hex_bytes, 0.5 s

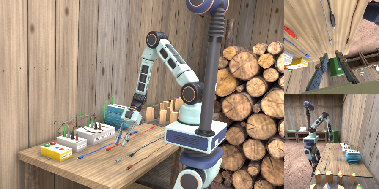R -78 547 1466, -31 73 -60, 90 1 -44, 31. Base. Camera 646, 1 19 98, 100 -6 0

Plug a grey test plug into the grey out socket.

97D84EA4886973087EC68800800800
